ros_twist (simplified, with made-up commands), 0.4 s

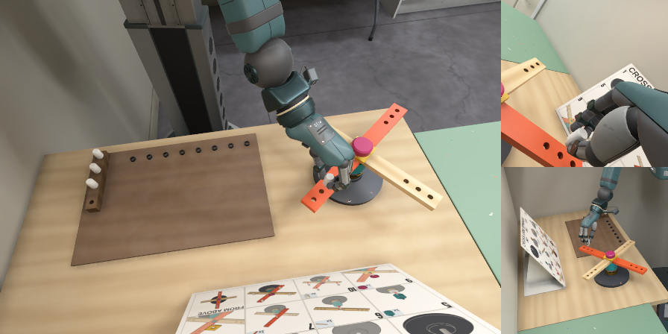R 523 498 159, 16 16 -97, 68 70 23, 10, tips 15 31 124, 25 56 126, 7 56 125. Base. Camera 774 392 605, -51 -9 -86, -9 99 -5

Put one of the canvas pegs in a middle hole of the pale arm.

twist: {linear: {x: -0.014, y: 0.243, z: 0.032}, angular: {x: 0.00, y: 0.01, z: 0.23}}
gripper: {position: 0.000}
thumb: {thumb_x: 0.000, thumb_y: 0.000, thumb_z: 0.000}
index: {index_x: 0.000, index_y: 0.000, index_z: 0.000}
middle: {middle_x: 0.000, middle_y: 0.000, middle_z: 0.000}
cmd_vel: {linear: {x: 0.000, y: 0.000}, angular: {z: 0.000}}
